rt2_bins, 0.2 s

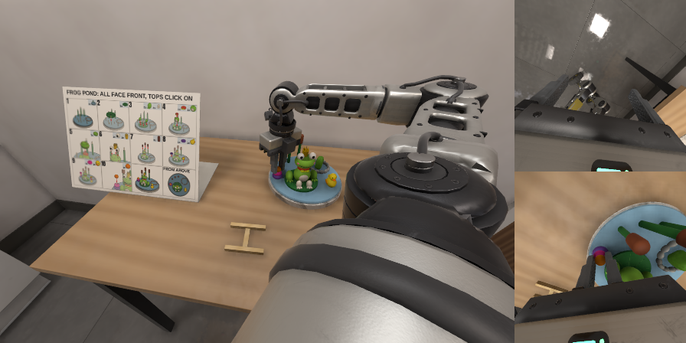R 305 -458 65, 1 0 -100, -32 -95 0, 19. L 380 310 132, 0 0 -100, 70 -71 0, 110. Base. Head -53 39. Camera 91 -68 410, 46 -62 -63, -80 -60 0

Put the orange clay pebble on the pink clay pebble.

0 128 128 128 127 128 128 179 128 128 128 128 128 128 0 128 128 128 128 128
